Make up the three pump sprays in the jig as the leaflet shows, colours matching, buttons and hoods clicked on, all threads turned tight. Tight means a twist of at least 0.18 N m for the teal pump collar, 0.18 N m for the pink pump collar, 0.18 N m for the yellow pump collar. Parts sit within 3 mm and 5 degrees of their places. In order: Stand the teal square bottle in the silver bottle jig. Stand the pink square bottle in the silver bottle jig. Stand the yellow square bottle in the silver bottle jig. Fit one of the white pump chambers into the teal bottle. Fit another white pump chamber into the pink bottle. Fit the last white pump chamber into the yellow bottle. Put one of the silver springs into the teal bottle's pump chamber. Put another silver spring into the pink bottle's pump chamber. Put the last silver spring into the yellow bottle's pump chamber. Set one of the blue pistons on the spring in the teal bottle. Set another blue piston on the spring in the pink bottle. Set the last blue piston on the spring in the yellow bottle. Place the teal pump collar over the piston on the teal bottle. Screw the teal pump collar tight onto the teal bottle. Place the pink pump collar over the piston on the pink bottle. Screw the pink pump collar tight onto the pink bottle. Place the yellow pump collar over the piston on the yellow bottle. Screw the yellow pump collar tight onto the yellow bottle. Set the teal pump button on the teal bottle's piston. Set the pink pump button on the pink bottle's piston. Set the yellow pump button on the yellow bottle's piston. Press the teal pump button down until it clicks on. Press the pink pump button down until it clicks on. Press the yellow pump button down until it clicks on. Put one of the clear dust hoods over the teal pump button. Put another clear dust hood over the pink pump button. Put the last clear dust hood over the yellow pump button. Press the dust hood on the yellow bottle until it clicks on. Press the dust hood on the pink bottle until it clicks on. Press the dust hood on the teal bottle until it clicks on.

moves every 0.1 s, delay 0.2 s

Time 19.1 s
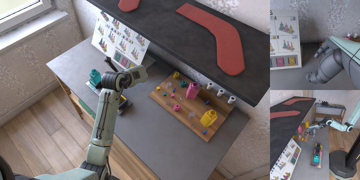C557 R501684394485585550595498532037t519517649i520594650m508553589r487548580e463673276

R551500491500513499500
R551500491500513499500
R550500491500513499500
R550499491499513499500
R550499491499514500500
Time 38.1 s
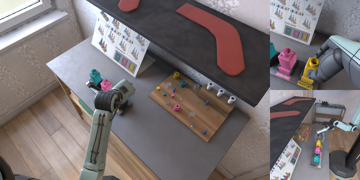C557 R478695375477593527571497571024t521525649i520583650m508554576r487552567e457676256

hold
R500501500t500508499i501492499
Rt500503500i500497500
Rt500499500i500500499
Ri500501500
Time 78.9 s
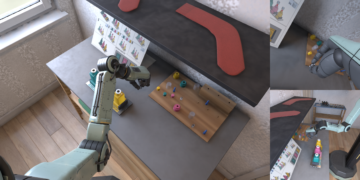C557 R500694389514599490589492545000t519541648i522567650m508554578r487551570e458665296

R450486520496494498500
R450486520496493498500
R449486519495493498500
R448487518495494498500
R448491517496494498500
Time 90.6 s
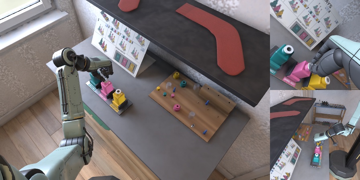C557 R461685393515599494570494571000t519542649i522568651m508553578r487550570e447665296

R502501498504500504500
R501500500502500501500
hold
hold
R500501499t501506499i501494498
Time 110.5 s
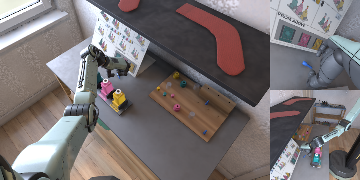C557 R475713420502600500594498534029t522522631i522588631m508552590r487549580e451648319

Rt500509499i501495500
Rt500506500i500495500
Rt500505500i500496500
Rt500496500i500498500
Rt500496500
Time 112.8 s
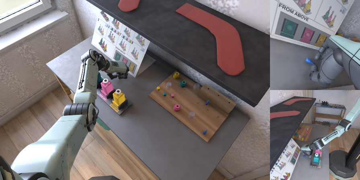C557 R474720419502600501594498534008t522537629i524575630m508552590r487549580e451647320

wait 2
R500500500
hold
Rt500501500i500498500
Rt500505500i500495500
hold
Rt500503500i501495500
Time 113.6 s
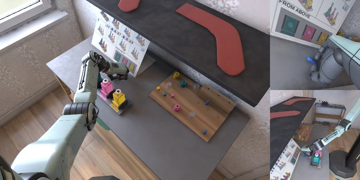C557 R474722419502600501594498534005t522538629i524573631m508552590r487549580e451647320

Rt500502500i501495500
Rt500502500i501495500
Rt500503500i500495500
Rt500504500i500495500
Rt500504500
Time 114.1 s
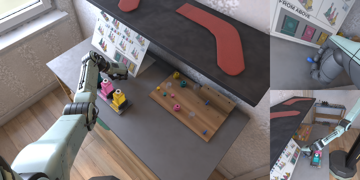C557 R474722419502600501594498534000t522543629i525566631m508552590r487549580e451647320

Rt500501498i500498498m500500499
Rt501503498i501496497m500500496r500500496
hold
R500498500t500504498m500500496r500500496
R500486500i501496498m500500496r500500497
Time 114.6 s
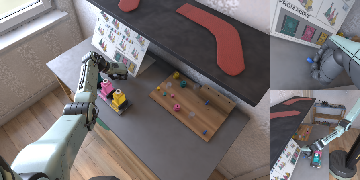C557 R474722419502600501594498534000t522543629i525565631m508552586r487549577e451647320

R501474499m500500496r500500497
R507475491499497500500m500500496r500500497
R514483483499493499500m500500496r500501497
R519491475499490499500
R523495470499488500500m500501498r500501498
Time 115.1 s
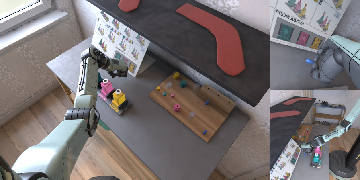C557 R477712416502600501592498538000t522544628i525565631m508552580r487549572e453653313

R526498466499486499500
R529500462499484499500
R532502458499483499500
R533504455499483499500
R532505454499483499500
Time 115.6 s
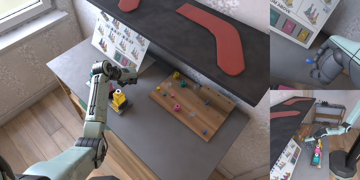C557 R492711396504600500578497562000t522544628i525565631m508553578r487550570e460668289

R531507454499483499500
R529509454499483499500
R528511454498483499500
R527512456498484499500
R524513462499487499500
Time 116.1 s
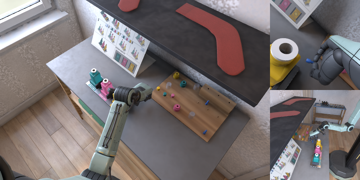C557 R507714373505600500556497583000t522544628i525565631m508553578r487550570e462675269

R518512470499492499500
R510507484
R503502495
hold
hold
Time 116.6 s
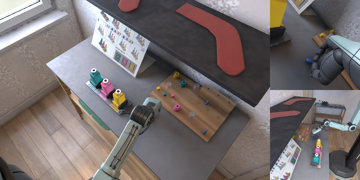C557 R516719358506600499542498591000t522544628i525565631m508553578r487550570e460676256

R499498501498500495500
R499495501495499489500
R498494501493499486500
R498493501493500484500
R498493501493500484500
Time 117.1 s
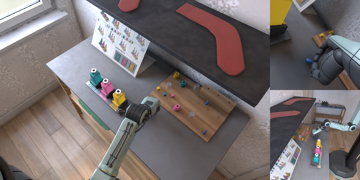C557 R516718358520598493541498591000t522544628i525565631m508553578r487550570e459676256

R498494501492500484500
R498496501492500483500
R498497501493500483500
R498498501493500484500
R498499501492500484500
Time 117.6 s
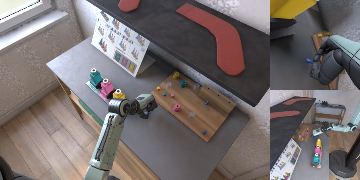C557 R517714358549585480541498591000t522544628i525565631m508553578r487550570e458676258

R498500501492500484500t501504499i500495497r500501499
R498501501493500484500
R498501501493500484500
R498501501493500484500
R499501500494499487500
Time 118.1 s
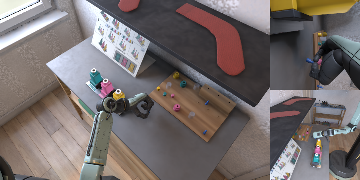C557 R517713358572562469540499591000t522544629i525565631m508553578r487551569e457676261

R499501500495499490500
R499500500497500494500
R500500500
hold
hold
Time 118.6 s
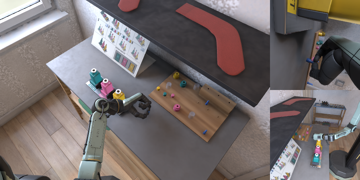C557 R517713358581548465540499592000t522544629i525565631m508553578r487551569e456676263

R500502500496500499500
R500503501492500498500
R500504501
R500504500
R499502500500500500500
R498500500
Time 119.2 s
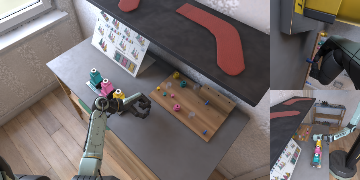C557 R517714358582544462540505592000t522544629i525565631m508553578r487551569e456675265

R498500501
R498501501
hold
hold
hold
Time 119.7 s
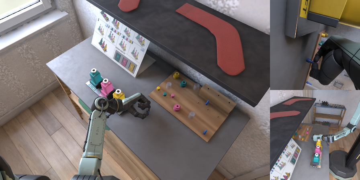C557 R516715358582543462540505592000t522544629i525565631m508553578r487551569e456675266

R500501500
hold
R499502501
R498502501
hold
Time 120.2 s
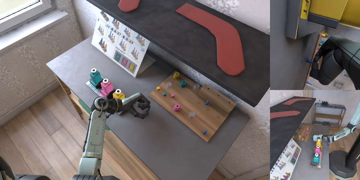C557 R516715358582544462540505592000t522544629i525565631m508553578r487551569e456675266

hold
hold
Rt501502500i501498499
Rt499500500i500499500
Rt500499500i500501500
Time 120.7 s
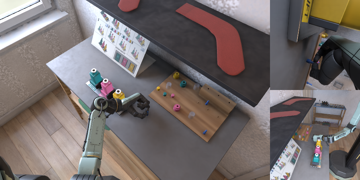C557 R515715358582544462540505592000t522544629i525565631m508553578r487551569e456675266

hold
Rt501498500i500502500
Rt500497500i499504500m500500502r500499502
Rt500494500i499508500m500498505r500498506
Rt500492500i499510500m500499508r500498507
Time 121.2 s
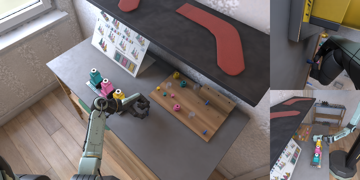C557 R515715358582544462540505592000t522543629i525566631m508553578r487551569e456675266

Rr500499507
Rt500497500m500501505
Rt500500499m500500503r500500503
Rt500501500m500500503
Ri500501499
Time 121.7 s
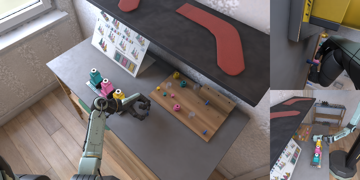C557 R515715358582544462540505592012t522534629i524577631m508552588r487549578e456675266

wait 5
R500499500
R500498500
R500494500
R500486500
R500485500
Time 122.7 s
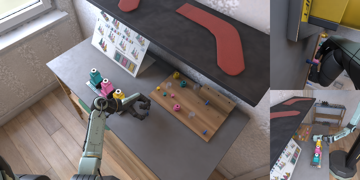C557 R515715358582544462540505592011t522535629i524578630m508552590r487549579e456675266

hold
hold
hold
Rt500499501i499501503
Rt500492510i497511513
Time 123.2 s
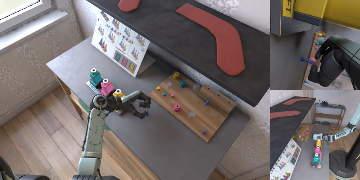C557 R515710358582544462540505592011t522535629i524578630m508552590r487549579e456675266

Rt500475519i496528519
Rt499463517i497537514
Rt500464507i499531503
Rt498478500i501516498
Rt498490498
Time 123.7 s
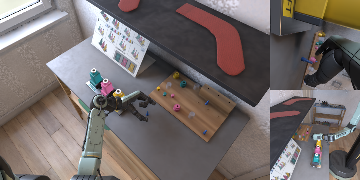C557 R515710358582544462540505592070t522497649i519619650m508552590r487549579e456675266

hold
hold
R501496499502500504500t499505501i499496501
R502493498505500509500t500508501i500492501
R503493497508501512500t500511501i500490501
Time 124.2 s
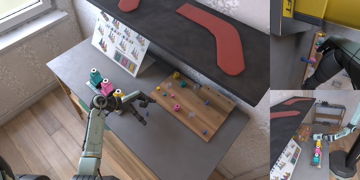C557 R515710358581544462540505592081t520487648i520623649m508552590r487549579e456675266

R503493497509501514500t500510500i500493499
R502494497509501515500t500510500i500496498
R502494498509501515500t500510500i500495499
R502494498509501514500t500511500i500493500
R502494498509501513500t500511500i500490500
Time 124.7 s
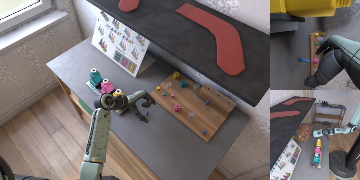C557 R516708357567568470540501592058t520504649i520609650m508552590r487549579e457676261

R502495499508500513500t500510500i500490500
R502496499508500512500t500509500i500490500
R502497499507501512500t500509500i500490500
R502497499507501512500t500509500i500489500
R502497499507501511500t499509500i500489500
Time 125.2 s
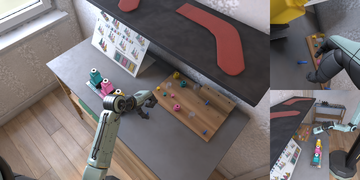C557 R516706357545588483542496591032t520521649i520592650m508552590r487549579e458676258

R501498498507500510500t500510500i501489500
R501499499506500510500t500510500i500495500
R501499499505501509500t500504500i500495500
R501499499505501508500t500504500i500496500
R501500499505500507500t500502499i501496499m500500499
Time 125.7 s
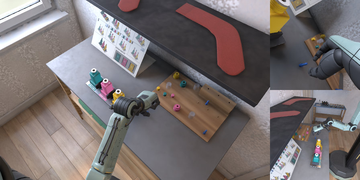C557 R516705357528596493543494590012t520535649i520580650m508552590r487549579e459676256

R501499500504500506500t500501500i500498500m499500500
R501499500503500506500t500502499i500498499m500500499
R501499500503501506500t500506499i500494499m500500497r500500497
R501500499504501505500t500501500i500499500m500500501r500500501
R501500499504500505500t500503500i500498500m500500499r500500499
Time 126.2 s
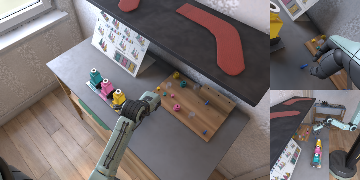C557 R516705357514599501545492589005t520539648i521573649m508552588r487549579e459676256

R501500500503500506500t500497501i500503501m500500502r500500502
R501501501503500505500
R500502501503500504500
R500501500502500503500
hold
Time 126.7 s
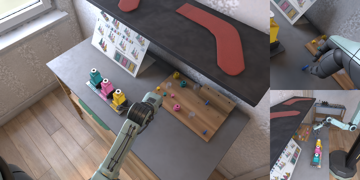C557 R516705358505600508546491588007t520538649i521575650m508552590r487548580e459677255

hold
hold
R497510501
R495519502
R496519501
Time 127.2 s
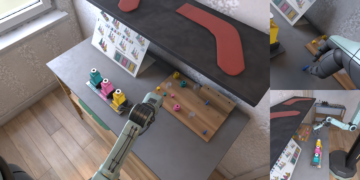C557 R515707358504600508546491588007t520537649i521575650m508552590r487548580e459677254

R498513500
R499507500
hold
hold
R500500500
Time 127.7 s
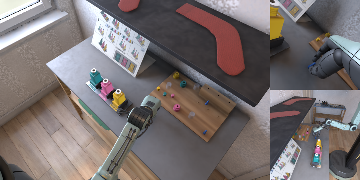C557 R514713358504600508546491588007t520537649i521575650m508552590r487548580e458677253

Rt500503500i500498500
Rt500506500i500495500
Rt500506500i500495500
Rt500506500i501495500
Rt500505500i501495500
Rt500505500i501494500
Rt500503499i500497499m500500499r500500499
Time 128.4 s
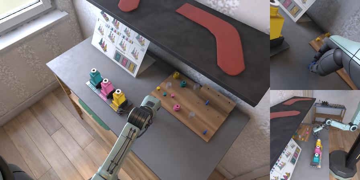C557 R514713358504600508546491588000t520544649i522569651m508552590r487548580e458677253

Rt501507497i501494497m500500497r500500497
R500499500m500500496r500500496
R497487504t500509498i501492498m500500496r500500496
R491475509500500499500m500500496r500500497
R481471520498500497500m500500496r500500497
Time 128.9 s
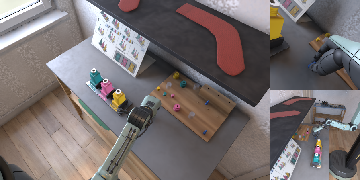C557 R514712358504600508546491588000t520546649i522568650m508552586r487549576e458677253

R472472530497500496500t501508497m500500496r500500497
R466473536497500495500m500500496r500501497
R464476536497500495500
R463477536497500495500m500501498r500501498
R463479535498500495500
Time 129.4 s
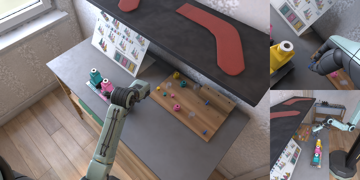C557 R501697372511599504546491589000t519546649i522568651m508553580r487549571e461676263

R460481533498500496500t502508498m500501499r500501498
R458482531497499496500
R456483530497499495500
R454485528498500495500
R453486526498500495500
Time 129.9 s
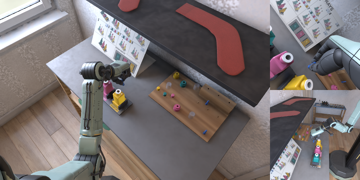C557 R479686390520598499545492589000t520545649i522568651m508554578r487551569e457671283

R452487525497500495500
R451489524497500495500
R451493522498500495500
R457498518499499497500
R467502514499499499500
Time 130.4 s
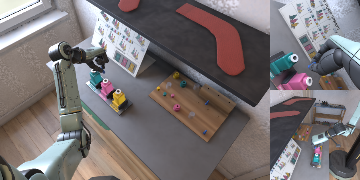C557 R451679406532595493544491589000t520545649i522568651m508554578r487551569e442660303

R483502508
hold
hold
R501500499
hold
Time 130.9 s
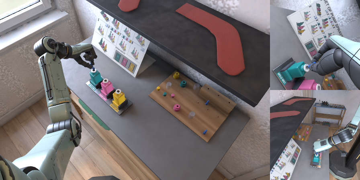C557 R442680410533594493544492590000t520545649i522568651m508554578r487551569e437656307

R500502498502500501500
R500504497
R500504498501500501500
R500503500501500501500
R500502500502500502500
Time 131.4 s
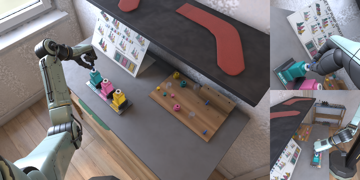C557 R442681409531595495544490589000t520545649i522568651m508554578r487551569e438657305

R500501500502500504500
R503500498504500509500
R507500497507500513500
R509501496508500515500
R508501496508500514500
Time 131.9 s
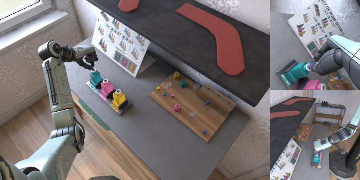C557 R442682409519598502545490589000t520545649i522568651m508554578r487551569e441661302

R505501497506500510500
R502501498503500506500
R501500499
hold
hold
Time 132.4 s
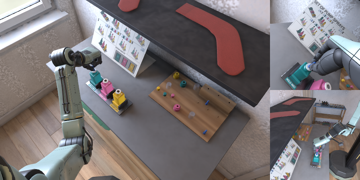C557 R444682408503599510547489588000t520545649i522568651m508554578r487551569e446664296

R500503500t501504499i501496499
R500505500t501500500i500499500
R500505500t500499500i500501500
R500504500
Rt500499500i500501500
Ri500501500
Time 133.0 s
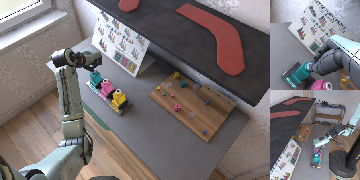C557 R444684408503599510547490588000t520544649i522569651m508554578r487551569e446665295

R500499500t500495499i499505499m500500501r500500501
R501497499t500493499i499507499m500498504r500499505
R504489497t500495500i499505500m500499504r500498507
R509483494r500499507
R522486488m500498505r500499505
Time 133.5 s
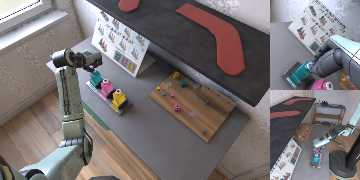C557 R444683407503599510547490588006t520538648i521574650m508553581r487550572e447665295

R536494480m500498505r500500503
R544501476m500499504r500500502
R547505475m500501502
R547507475m500501502
R546508475
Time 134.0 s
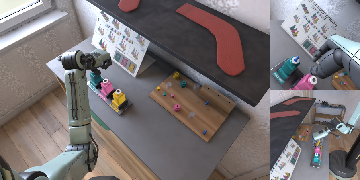C557 R461679398503599511546489588007t520537649i521576651m508551587r487549579e454669287

R546508475499500499500m500501502
R546508476
R546509476
R546509475
R546508475
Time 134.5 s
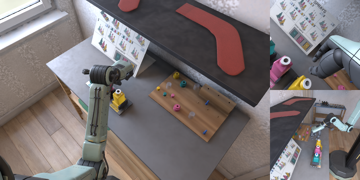C557 R484683386503599510546490588008t520537649i521576651m508552589r487549579e460672278

R546509475
R546509475
R546509475
R546509475499501499500
R546509475
